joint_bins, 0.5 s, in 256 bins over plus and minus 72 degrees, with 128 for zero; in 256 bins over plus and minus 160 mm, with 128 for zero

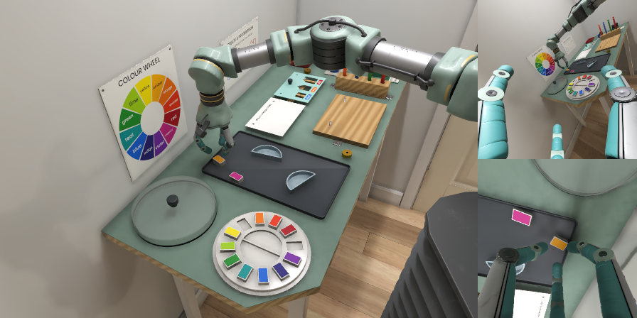R joints 92 53 -105 57 -110 94 -158, 564 -506 865, 0 0 -100, 68 -74 0, 36, tips 0 -26 146, 23 13 147, -22 13 146. L joints 22 40 -7 125 -92 68 -147, 425 107 1051, 23 -97 -7, -97 -22 -4, 142, tips 0 82 147, 71 -41 147, -71 -41 147. Torso joints 328. Base. Camera 476 229 1460, 4 -75 -66, -100 0 -6

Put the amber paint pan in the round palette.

124 128 129 128 129 124 130 64 128 128 128 128 128 128 128 128 128 128 128 128 128 128 128 128 255 128 128 128 128 128 128 128 128 128 128 128 128 128
